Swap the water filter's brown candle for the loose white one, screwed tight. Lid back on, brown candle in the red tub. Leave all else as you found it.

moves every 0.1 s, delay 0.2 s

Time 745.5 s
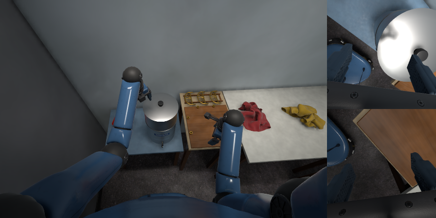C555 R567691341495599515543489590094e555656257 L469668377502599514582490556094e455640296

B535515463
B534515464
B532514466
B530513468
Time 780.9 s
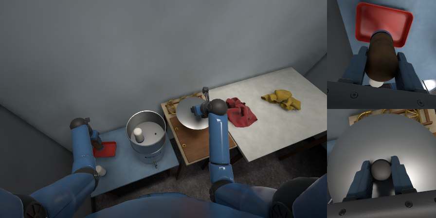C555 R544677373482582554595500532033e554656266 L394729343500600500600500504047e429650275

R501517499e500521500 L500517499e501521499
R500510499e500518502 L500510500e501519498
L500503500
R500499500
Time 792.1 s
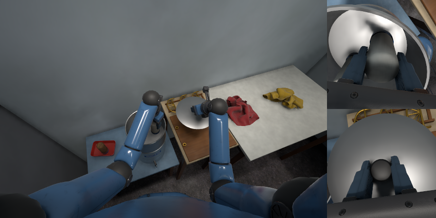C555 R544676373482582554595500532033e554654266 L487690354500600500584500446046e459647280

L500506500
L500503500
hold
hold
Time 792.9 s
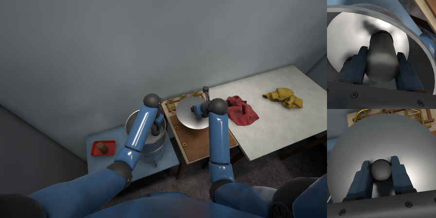C555 R544676374482582554595500532033e554654267 L487693354500600500577500436046e459647280

L499502500500554500500
L499502500500555500500
L500502500500555500500
L500502500500555500500
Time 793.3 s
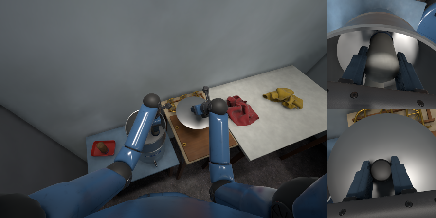C555 R544676374482582554595500532033e554654267 L487693354500600500513500401046e459647280

L500502500500556500500
L500502500501556500500
L500502500501555500500
L500502500501555500500
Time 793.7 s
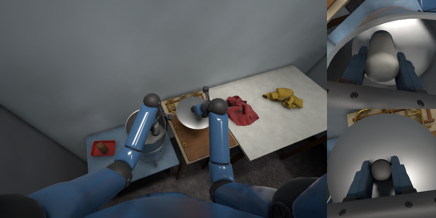C555 R544676374482582554595500532033e554654267 L487693354500600500435500424046e459647280

R500499500 L500502500501556500500
L500502500501556500500
L500502500500555500500
L500502500500555500500
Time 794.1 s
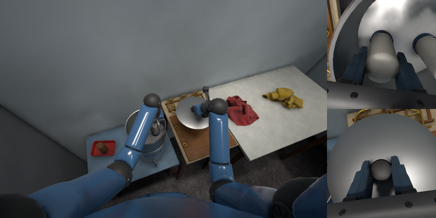C555 R544676374482582554595500532033e554654267 L487693354500600500400500497046e459647280

L500502500500556500500
L500502500500556500500
L500502500500555500500
L500502500500555500500
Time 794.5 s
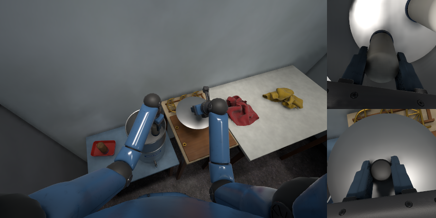C555 R544675374482582554595500532033e554654267 L487694354500600500439500579046e459647281

L500502500500555500500
L500502500500556500500
L500502500500556500500
L500502500500555500500
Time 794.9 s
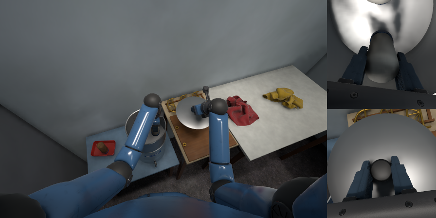C555 R544675374482582554595500532033e554654267 L487694354500600500507500600046e460647281

L500502500500555500500
L499502500500556500500
L499502500500556500500
L500502500500553500510
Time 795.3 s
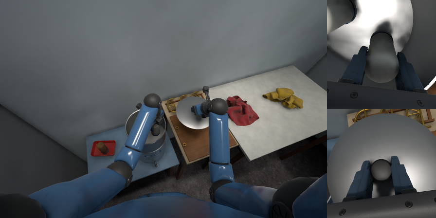C555 R544675374482582554595500532033e554654267 L487694354500600500579500561046e460647280

L500502500500544500509
L500502500500530500500
L500502500500505500500
L500500500500482500500
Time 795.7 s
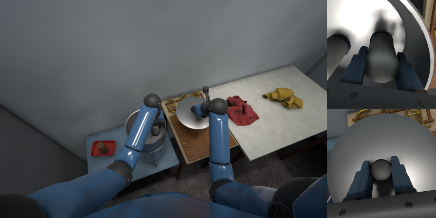C555 R544676374482582554595500532033e554654267 L487694354500600500600500491056e460647280

L499499499500463500500
L499499499500451500500
L500500499500446500500
L500500500500445500500
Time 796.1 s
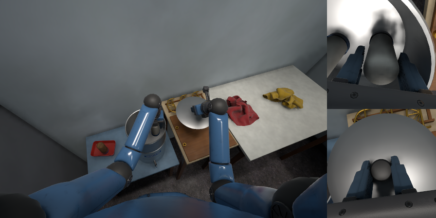C555 R544676373482582554595500532033e554654266 L487694354500600500596500530055e459647280

L500499500500445500500
L500499500500445500500
L500499500500445500500
L500500500500446500500
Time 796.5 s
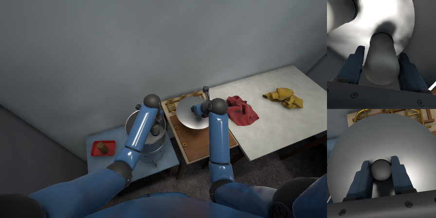C555 R544676373482582554595500532033e554654266 L487694354500600500542500591055e459647280

L500500499500446500500
L500499499500445500500
L500499500500445500500
L500500500500445500500
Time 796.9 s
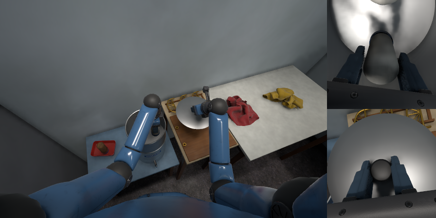C555 R544676373482582554595500532033e554654266 L487694354500600500461500592055e459647280

L500500500500445500500
L500499499500446500500
L500499499500446500500
L500500500500445500500
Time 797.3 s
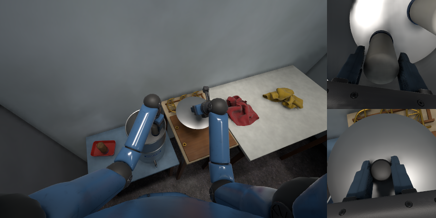C555 R544676373482582554595500532033e554654266 L487694354500600500405500532055e459647280

L500500500500445500500
L500499500500445500500
L500499499500445500500
L500500499500445500500
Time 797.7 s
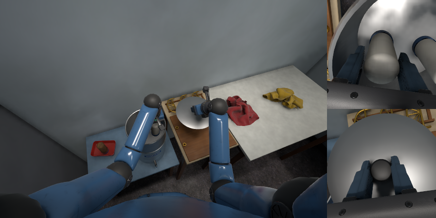C555 R544676373482582554595500532033e554654266 L487694354500600500413500451055e459647280

L500500500500446500500
L500499500500446500500
L499499500501445500500
L499500500501445500500
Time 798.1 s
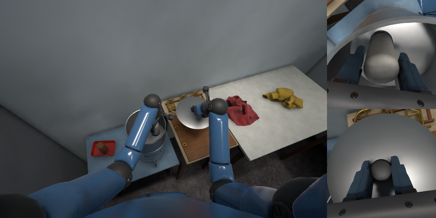C555 R544676373482582554595500532033e554654266 L487694354500600500488500401055e460647280

L500500499500445500500
L500499499500447499482
L500499500500457500500
L500500500500469500500
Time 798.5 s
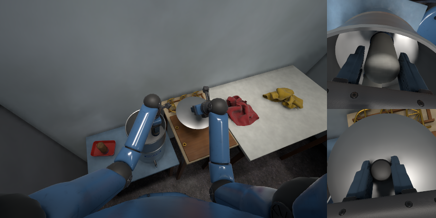C555 R544676373482582554595500532033e554654266 L487694354500600500557500418055e459647280

L500500500500484500500
L500499499500495500500
hold
hold
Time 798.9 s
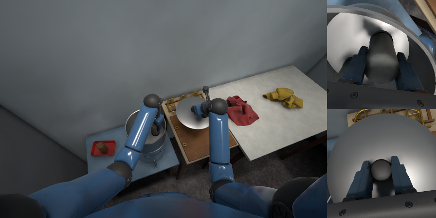C555 R544676374482582554595500532033e554654266 L487694354500600500584500446046e459647280

hold
hold
L500499500500512500500
L500499500500526500500
L500499500500539500500
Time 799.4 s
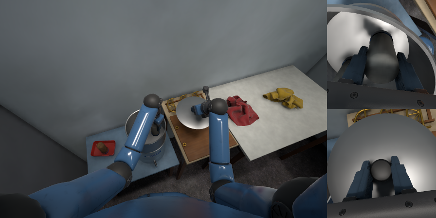C555 R544676373482582554595500532033e554654266 L487694354500600500583500444046e459647280

L500499500500549500500
L500499500500553500500
L500499500500554500500
L500499500500555500500
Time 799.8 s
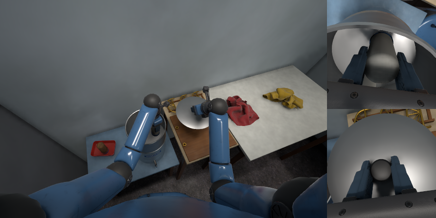C555 R544676373482582554595500532033e554654266 L487694354500600500533500406046e459647280

L500499500500555500500
L500499500500555500500
L500499500500555500500
L500499500500555500500
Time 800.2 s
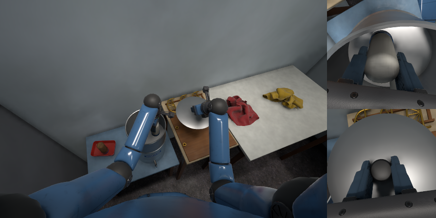C555 R544676373482582554595500532033e554654266 L487694354500600500452500412046e459647280

L500499500500555500500
L500499500500555500500
L500499500500555500500
L500499500500554500500
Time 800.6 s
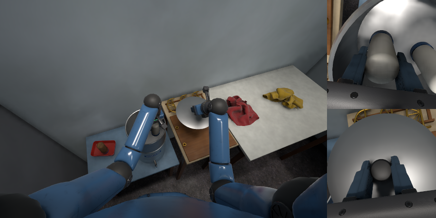C555 R544676373482582554595500532033e554654266 L487694354500600500401500487046e459647280

L500499500500554500500
L500499500500555500500
L500499500500555500500
L500499500500555500500
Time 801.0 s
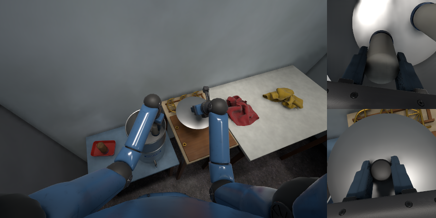C555 R544676373482582554595500532033e554654266 L487694354500600500424500565046e459647280

L500499500500555500500
L500499500500555500500
L500499500500555500500
L500499500500555500500
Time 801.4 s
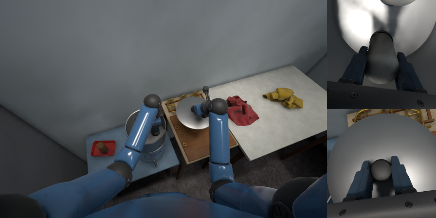C555 R544676373482582554595500532033e554654266 L487694354500600500487500599046e459647280

L500499500500555500500
L500499500500554500500
L500499500500554500500
L500499500500555500500
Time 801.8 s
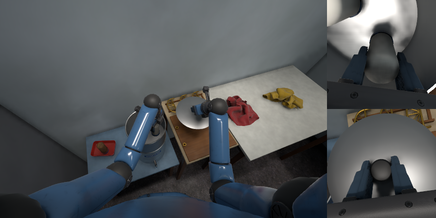C555 R544676373482582554595500532033e554654266 L487694354500600500565500576046e459647280

L500499500500553500510
L500499500500543500509
L500499500500529500500
L500499500500505500500
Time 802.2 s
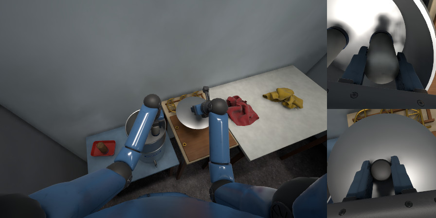C555 R544676373482582554595500532033e554654266 L487694354500600500600500500046e459647280

L499500499500482500500
L499500499500463500500
L500500499500450500500
L500500499500446500500
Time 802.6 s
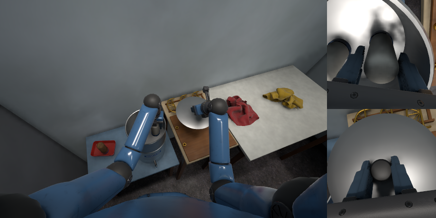C555 R544676373482582554595500532033e554654266 L487694354500600500599500510055e459647280

L500500499500445500500
L500499500500445500500
L500499500500446500500
L500500500500445500500
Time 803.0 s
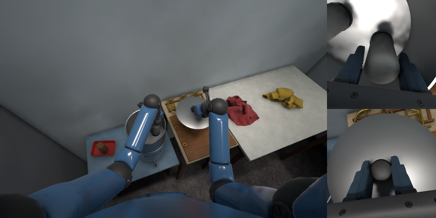C555 R544676373482582554595500532033e554654266 L487694354500600500560500580055e459647280

L500500500500445500500
L500499500500445500500
L500499499500445500500
L500500499500446499500
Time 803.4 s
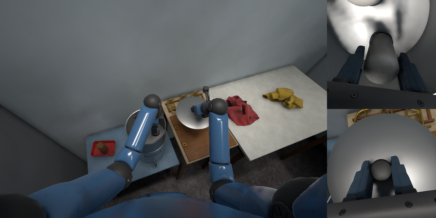C555 R544676373482582554595500532033e554654266 L487694354500600500481500598055e459647280

L500500499500446499500
L500499500500445500500
L500499500500445500500
L500500500500445500500
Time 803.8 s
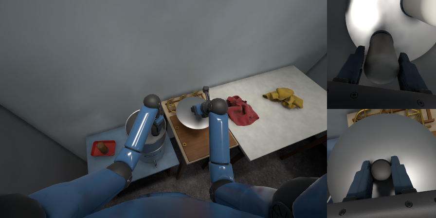C555 R544676373482582554595500532033e554654266 L487694354500600500414500551055e459647280

L500500500500446500500
L500499500500446500500
L499499499500445499500
L499500499500445499500
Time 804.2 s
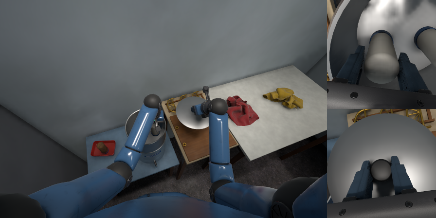C555 R544676373482582554595500532033e554654266 L487694354499600500404500471055e459647280

L500500499500445500500
L500500500500446500500
L500500500500446500500
L500499500500445500500
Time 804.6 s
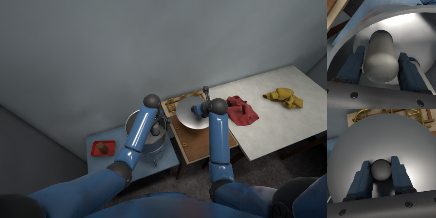C555 R544676373482582554595500532033e554654266 L487694354500600500458500409055e459647280

L500499500500445500500
L500499500500445500500
L500500499500447500482
L500500499500457500500
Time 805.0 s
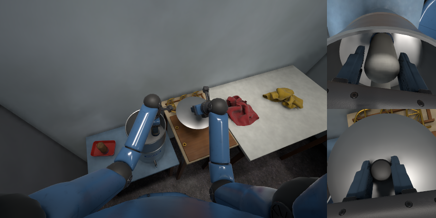C555 R544676373482582554595500532033e554654266 L487694354500600500539500408055e459647280

L500500499500469500500
L500499500500483500500
hold
hold
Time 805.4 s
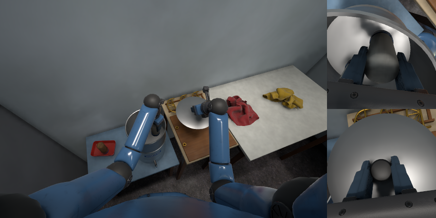C555 R544676373482582554595500532033e554654266 L487694354500600500583500444046e459647280

hold
hold
L500499500500512500500
L500499500500526500500
L500499500500539500500
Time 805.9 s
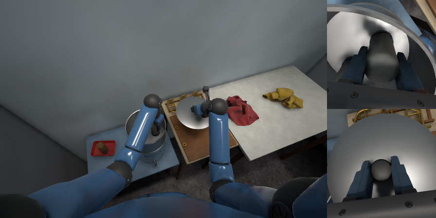C555 R544676374482582554595500532033e554654267 L487694354500600500583500444046e459647280

L500499500500549500500
L500499500500553500500
L500499500500554500500
L500499500500555500500
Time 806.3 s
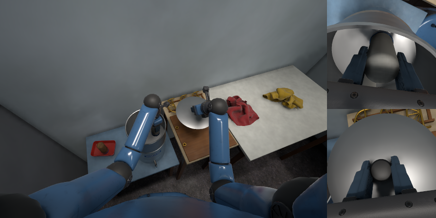C555 R544676373482582554595500532033e554654266 L487694354500600500533500406046e459647280

L500499500500555500500
L500499500500555500500
L500499500500555500500
L500499499500555500500
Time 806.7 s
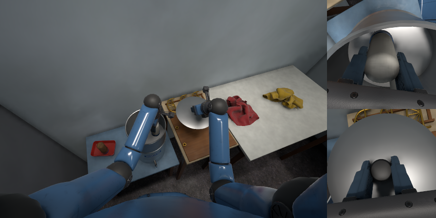C555 R544676373482582554595500532033e554654266 L487694354500600500452500412046e459647280

L500499499500555500500
L500499499500555500500
L500499499500555500500
L500499499500554500500
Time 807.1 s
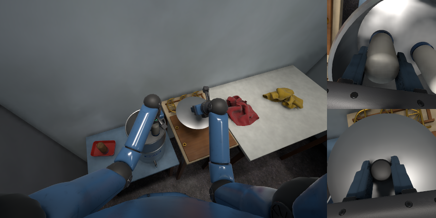C555 R544676373482582554595500532033e554654266 L487694354500600500403500477046e459647280

L500499499500554500500
L500499499500555500500
L499499499500555500500
L499499499500555500500
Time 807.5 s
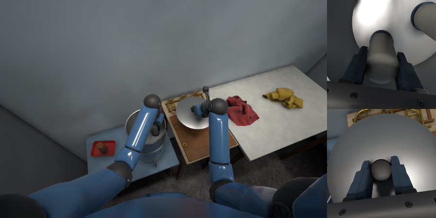C555 R544676373482582554595500532033e554654266 L487695354500600500424500565046e459647280

L499499500500555500500
L499499500500555500500
L499499500500555500500
L499499500500555500500
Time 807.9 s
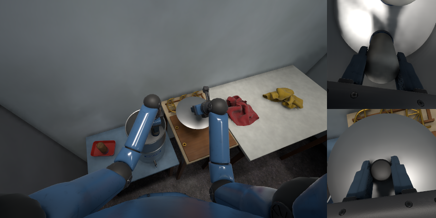C555 R544676373482582554595500532033e554654266 L487695354500600500498500600046e459647280

L499499500500554500500
L499499500500554500500
L499499500500555500500
L499499500500555500500
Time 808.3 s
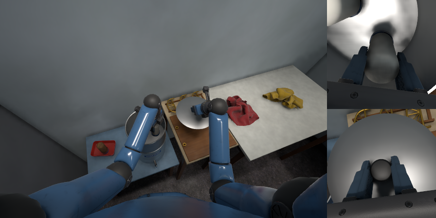C555 R544676373482582554595500532033e554654266 L487695354500600500572500569046e459647280

L499499500500553500510
L499499500500543500509
L500499500500529500500
L500499500500505500500
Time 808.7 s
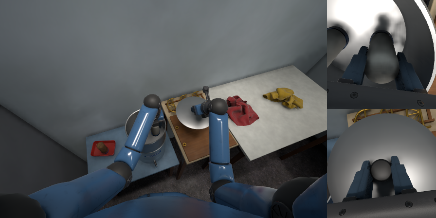C555 R544676373482582554595500532033e554654266 L487695354500600500600500506046e459647280

L500500500500481500500
L500500500500462500500
L500500499500451500500
L500500499500447500500
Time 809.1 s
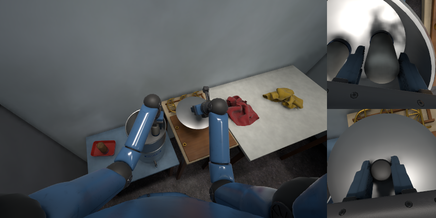C555 R544676373482582554595500532033e554654266 L487695354500600500599500511055e459647280

L500499500500445500500
L500499500500445500500
L500500500500445500500
L500500499500445500500
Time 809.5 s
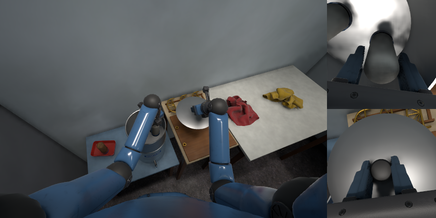C555 R544676373482582554595500532033e554654266 L487695354500600500560500580055e459647280

L500499499500446500500
L500499500500446500500
L500500500500445500500
L500500500500445500500
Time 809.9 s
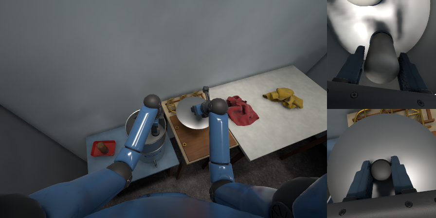C555 R544676373482582554595500532033e554654266 L487695354500600500481500598055e459647280

L500500499500445500500
L500499499500445500500
L499499500500447500482
L499500500500457500500
